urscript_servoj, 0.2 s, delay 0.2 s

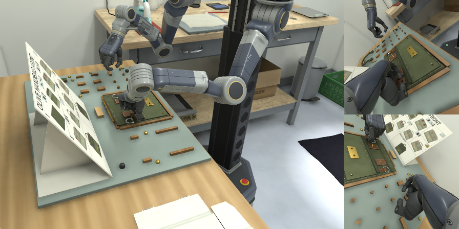R joints 85 26 -68 123 40 -92 -10, 403 -275 73, -1 1 -100, 97 26 0, 11, tips 18 29 107, 18 65 108, 7 44 74, -10 41 66, -21 39 59. L joints 4 53 -33 56 64 -98 -80, 518 14 31, 0 0 -100, 35 94 0, 6, tips 18 -32 107, 18 -60 109, 7 -45 63, -10 -42 56, -22 -41 51. Torso joints 552. Base. Camera 1077 735 640, -60 -58 -55, -72 70 4
servoj([1.4803, 0.4624, -1.1842, 2.1420, 0.6962, -1.6142, -0.1690]) # right
rq_move(227) # right
set_thumb([0.018, 0.029, 0.107]) # right
set_index([0.018, 0.065, 0.108]) # right
set_middle([0.007, 0.044, 0.074]) # right
set_ring([-0.010, 0.041, 0.066]) # right
set_little([-0.021, 0.039, 0.059]) # right
servoj([0.0724, 0.9207, -0.5726, 0.9729, 1.1115, -1.7135, -1.4041]) # left
rq_move(240) # left
set_thumb([0.018, -0.032, 0.107]) # left
set_index([0.018, -0.060, 0.109]) # left
set_middle([0.007, -0.045, 0.063]) # left
set_ring([-0.010, -0.042, 0.056]) # left
set_little([-0.022, -0.041, 0.051]) # left
set_torso([0.552])
set_base([0.000, 0.000, 0.0000])

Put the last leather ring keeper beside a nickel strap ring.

set_index([0.018, 0.066, 0.108]) # right
set_ring([-0.010, 0.041, 0.065]) # right
servoj([0.0746, 0.9057, -0.5721, 0.9743, 1.1015, -1.6959, -1.3970]) # left
rq_move(255) # left
set_thumb([0.018, -0.039, 0.102]) # left
set_index([0.019, -0.050, 0.103]) # left
set_middle([0.007, -0.045, 0.062]) # left
set_ring([-0.010, -0.043, 0.056]) # left
set_little([-0.021, -0.041, 0.051]) # left
set_base([0.000, 0.000, -0.0002])
